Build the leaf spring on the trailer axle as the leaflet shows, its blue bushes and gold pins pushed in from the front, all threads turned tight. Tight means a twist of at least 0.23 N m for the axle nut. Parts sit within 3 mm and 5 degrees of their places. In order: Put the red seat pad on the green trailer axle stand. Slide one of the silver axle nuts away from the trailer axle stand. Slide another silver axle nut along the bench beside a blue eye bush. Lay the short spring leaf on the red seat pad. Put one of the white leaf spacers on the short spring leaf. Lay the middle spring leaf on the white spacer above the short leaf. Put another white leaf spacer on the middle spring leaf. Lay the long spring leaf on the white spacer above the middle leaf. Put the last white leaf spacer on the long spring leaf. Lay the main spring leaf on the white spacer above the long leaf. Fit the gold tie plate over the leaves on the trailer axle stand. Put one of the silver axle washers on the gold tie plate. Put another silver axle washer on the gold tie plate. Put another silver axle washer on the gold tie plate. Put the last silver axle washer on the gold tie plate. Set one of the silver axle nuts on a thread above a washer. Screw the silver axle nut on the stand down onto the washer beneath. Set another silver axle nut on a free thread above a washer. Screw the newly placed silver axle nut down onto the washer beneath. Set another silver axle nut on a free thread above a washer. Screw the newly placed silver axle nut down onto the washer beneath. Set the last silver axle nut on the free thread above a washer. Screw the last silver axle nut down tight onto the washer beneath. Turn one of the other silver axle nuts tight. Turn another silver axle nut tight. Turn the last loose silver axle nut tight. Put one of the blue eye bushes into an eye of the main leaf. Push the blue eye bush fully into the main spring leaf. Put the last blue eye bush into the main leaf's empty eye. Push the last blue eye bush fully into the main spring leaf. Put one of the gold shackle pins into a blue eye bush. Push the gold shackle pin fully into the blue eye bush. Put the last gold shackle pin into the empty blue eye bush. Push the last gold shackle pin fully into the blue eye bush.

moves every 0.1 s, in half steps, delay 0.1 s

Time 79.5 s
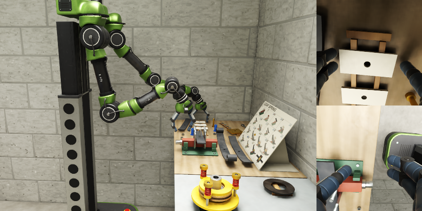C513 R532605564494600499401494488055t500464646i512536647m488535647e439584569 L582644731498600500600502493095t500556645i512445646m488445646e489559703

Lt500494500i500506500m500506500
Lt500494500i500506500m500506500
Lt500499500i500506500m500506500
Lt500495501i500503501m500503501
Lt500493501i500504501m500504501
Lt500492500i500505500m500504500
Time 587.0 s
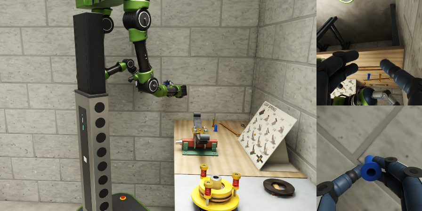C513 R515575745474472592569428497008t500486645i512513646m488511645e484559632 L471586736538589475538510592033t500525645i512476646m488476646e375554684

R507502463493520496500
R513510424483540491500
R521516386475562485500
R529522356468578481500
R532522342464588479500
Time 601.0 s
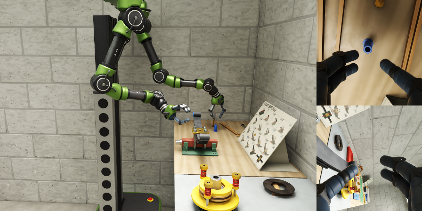C513 R540593585575496434497400503034t500474645i512525647m488525647e423550587 L604622684500600500599500512033t500525646i512476646m488476646e504554706

L500498502
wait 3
L498512502
L496528502
L496554500
L496570500498500502500
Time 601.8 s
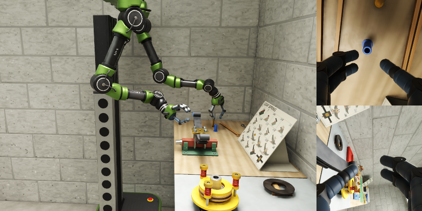C513 R540593585575496434497400503034t500474645i512525647m488525647e423550587 L604624685500600500599500512033t500525646i512476646m488476646e505553706

L496572500
L496560500
L498542500
L496528500
hold
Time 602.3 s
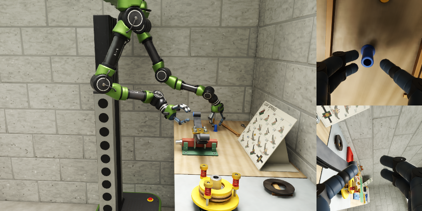C513 R540593585575496434497400503034t500474645i512525647m488525647e423550587 L604637684499600500599501512033t500525646i512476646m488476646e509552705

L498506502
hold
Lt500496500i500504500m500504500
Lt500495500m500505500
Lt500495500i500505500
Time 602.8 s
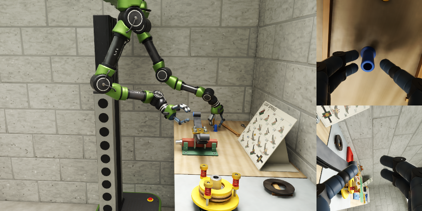C513 R540593585575496434497400503034t500474645i512525647m488525647e423550587 L604639684499600499599501512031t500525646i512476646m488476646e509551705

Lt500495500i500505500m500505500
Lt500495500i500504500m500505500
Lt500495500i500504500m500505500
Lt500495500i500505500m500505500
Lt500495500m500505500
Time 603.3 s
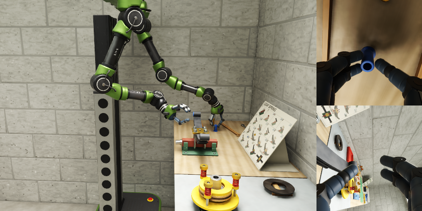C513 R540593585575496434497400503034t500474645i512525647m488525647e423550587 L604639684499600499599501512016t500517646i512483646m488484647e509551705

Lt500499500i500505500m500505500
Lt500497498i500502499m500502499
Lt500492496i500505497m500505497
Lt500486494i500508496m500508496
Lm500509496
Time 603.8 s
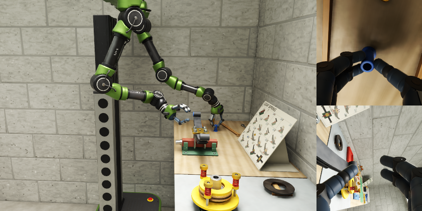C513 R540593585575496434497400503034t500474645i512525647m488525647e423550587 L604639684499600499599501512011t500514645i512486646m488486646e509551705

hold
Li500508497m500510496
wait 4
L496498500
hold
hold
hold
R496512504499496512500t500498500i500502500m500502500 L498486502
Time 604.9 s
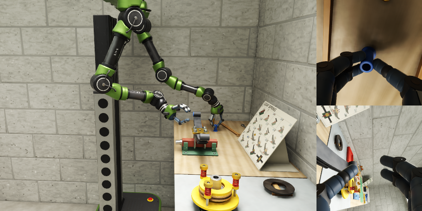C513 R540593585575496434497400503034t500474645i512525647m488525647e423550587 L604639684499600499599501512009t500513644i512486646m488486646e509551705

R493528509497492528500 L498470500
R486558518498480554500 L496446500494494501500
R480582534501468575500 L490430497483486504500
R474600553510452588500 L483428492463468510500
R471606573518440591500 L476436485444452516500
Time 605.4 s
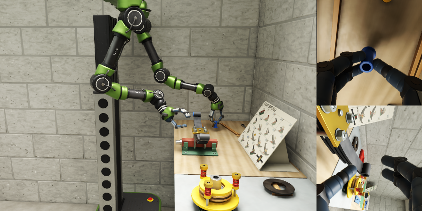C513 R538604588580520444528404505038t500472645i512527647m488527647e422550588 L603630684499600494599502517009t500513644i512486646m488486646e506553706

R473598593530428584500 L470450480427438524500
R477582610542420571500 L468456478420432527500
R488556623552414554500 L465460476418428533500
R497532631560408539500 L463460473419426537500
R509502630566406520500 L461462471421424541500
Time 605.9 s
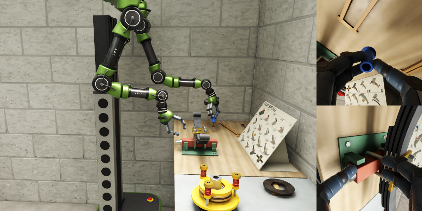C513 R533623610572570499569429513038t500472645i512527647m488527647e422551597 L597620678497582443579536549009t500513644i512486646m488486646e500556712

R522474623570406502500 L461462471424426545500
R536444605573408482500 L459464469426426550500
R547424584572412466500 L459462469427428554500
R556408557570418450500 L458462467429428558500t500490496m500511496
R561398531566426435500 L458460465430432562500
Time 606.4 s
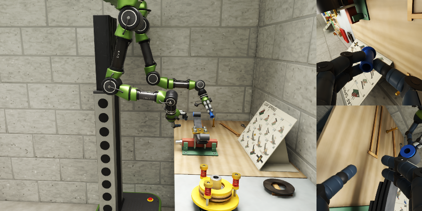C513 R538615636550548572554418518038t500472645i512527647m488527647e434556609 L589611671517543411529584546009t500513644i512486646m488486646e490559715

R562394503559434422500 L456460465434434569500
R561396479555442412500 L456460463435438573500
R557404456548452403500 L456458463437440577500
R555414440542460396500 L456458461438444581500
R551426427535470393500 L456456461442450586500
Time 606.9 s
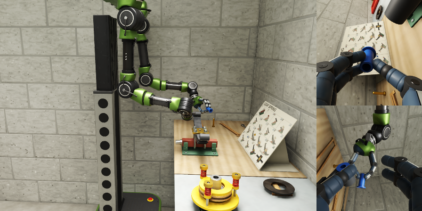C513 R551593635521491597495400492038t500472645i512527647m488527647e457561608 L581602663546516413469595501010t500513645i512486646m488486646e477561716

R545440423528480397500 L456454461443454590500
R534458434520488416500 L458452461445460594500
R522472450513494439500 L458452461446466596500
R511486473506498464500 L456450463448474599500
R503492488 L456450463450480603500
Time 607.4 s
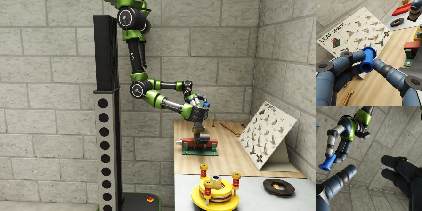C513 R559582621494469595441425472038t500472645i512527647m488527647e476560599 L573592654562520424426548453009t500513645i512486646m488486646e467561716

L456448463451488605500
L458448461453496605500
L460448461455504606500
L460450461457512606500
L462452461460520604500
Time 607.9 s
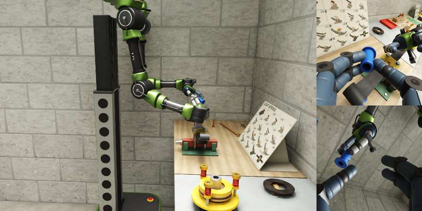C513 R559581620493468595438427471038t500472645i512527647m488527647e478560598 L564582646545536418423468444009t500513645i512486646m488486646e467561716

L464454464463526596500
L469462472471526575500
L478472481480520554500
L487484490489512529500
L493492495
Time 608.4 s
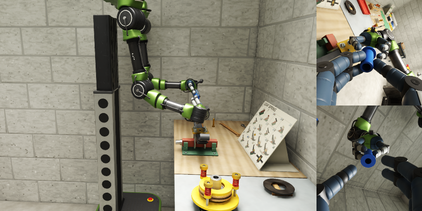C513 R559582620493468595438427471038t500472645i512527647m488527647e478560599 L558574639510532406450420467009t500513645i512486646m488486646e476561715

hold
hold
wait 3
R496498502
hold
hold
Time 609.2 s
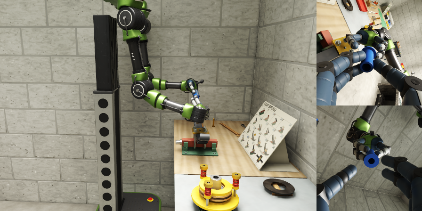C513 R559581620493468595438427471038t500472645i512527647m488527647e478560599 L557574639508531405452418469009t500513645i512486646m488486646e477561715

hold
R498498502
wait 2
R498490514496500500500
R499482528492500499500
R499478542490500499500
R497480546
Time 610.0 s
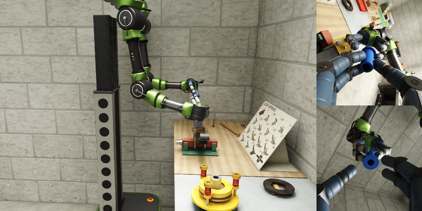C513 R559580623493471595437427473038t500472645i512527647m488527647e477560599 L557574639508531405452418469009t500513645i512486646m488486646e477561715

R495486544
R496490536
R495492524
hold
R498498504
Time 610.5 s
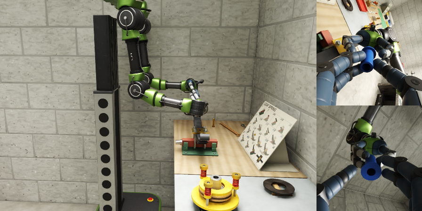C513 R559577630493473596437426475038t500472645i512527647m488527647e473560602 L557574639508531405452418469009t500513645i512486646m488486646e477561715

Rt500504500i500495500m500495500
Rt500505500
Rt500505500i500495500m500495500
Rt500505500i500494500m500494500
Rt500505500i500495500m500494500
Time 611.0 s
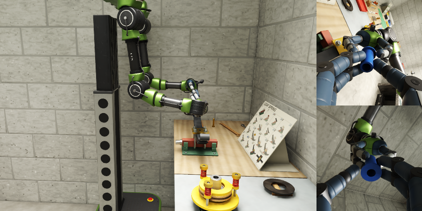C513 R559577630493473596437426475028t500477645i512522647m488522647e473560602 L557574639508531405452418469009t500513645i512486646m488486646e477561715

Rt500505500i500495500m500494500 Lt500491497m500512495
Rt500505500i500494500m500494500
Rt500505500i500494500m500494500
Rt500505500i500494500m500494500
Rt500501499i500499499m500498499
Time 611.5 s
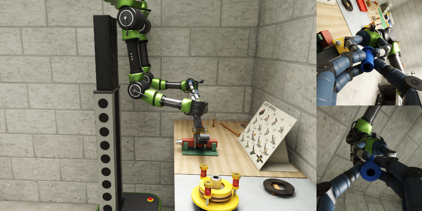C513 R559577630493473596437426475014t500483646i512515647m488514647e473560602 L557574639508531405452418469010t500513645i512486646m488487646e477561715

Rt500508497i500493497m500493497
Rt500515493i500487494m500488494
Rt500520490i500483493m500484493
Rt500518491
Ri500483493m500484493
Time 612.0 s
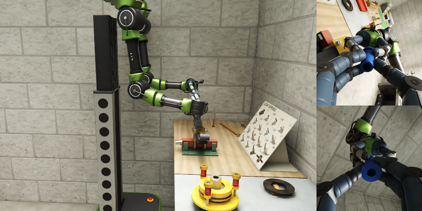C513 R559577630493473596437426474009t500487644i512513646m488512646e472560602 L557574639508531405452418469010t500513645i512486646m488487646e477561714

hold
Rt500516493
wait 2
Lt500495498i500504499m500506498
Lt500501500i500501500m500501500
Lt500502500i500499500m500499500
Lt500503500i500498500m500498500
Lt500504500i500497499m500497499
Lt500508500i500492499m500492499
